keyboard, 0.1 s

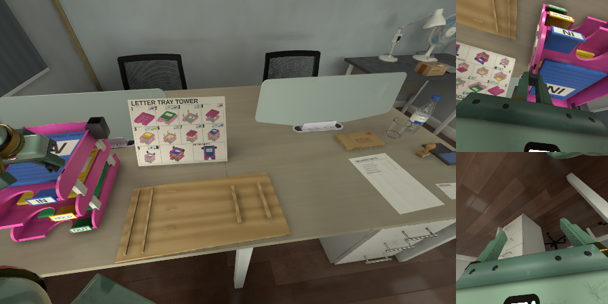R 345 680 -88, 14 91 39, -94 1 33, 110. L -469 368 339, -7 90 43, -99 0 -17, 15. Base. Head 20 44. Camera 1405, 0 69 72, 100 0 0

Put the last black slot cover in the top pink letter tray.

L> a1 f2 w3 x14
